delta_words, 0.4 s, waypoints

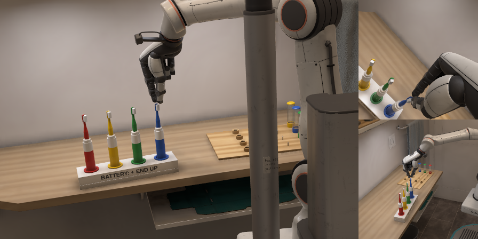R -100 404 1453, -2 100 2, -47 -3 88, 0, tips 18 56 175, 24 74 179, 9 62 99, -14 58 88, -30 57 80. Camera 639, -3 31 95, 100 8 0

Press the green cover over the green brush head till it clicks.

R up 3 tipaway 0t502495501i499508500m500500505r499500504l500500503
